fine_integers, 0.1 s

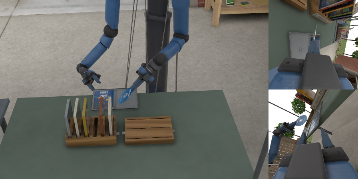R 424 -172 5, 53 85 0, 52 -33 -79, 52. L 464 120 121, 67 -44 -59, 22 -65 73, 0. Base. Camera 1762 850 1303, -68 -38 -63, -47 88 -2
42428,-17212,483,-16512,-853,-9475,5194,46382,11985,12148,22306,6362,7684,0,0,0,0

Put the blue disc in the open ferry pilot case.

42434,-17207,481,-16515,-852,-9474,5194,44027,10028,11040,21139,8017,7196,0,10,9,1
